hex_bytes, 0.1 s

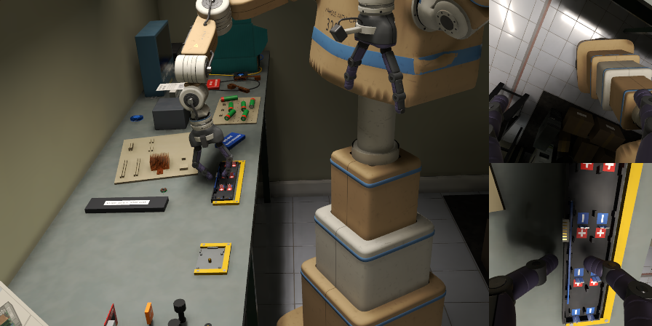R -131 701 1299, 15 99 -1, 99 -15 -7, 26, tips 0 -21 146, 0 21 146. L 210 356 929, 0 100 0, -44 0 90, 126, tips 0 75 146, 0 -74 147. Base. Camera 730, -4 46 89, 100 8 0

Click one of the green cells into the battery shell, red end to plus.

80080C819800800800CA7800800800800800800800800800800800800000800800800800800800800800800
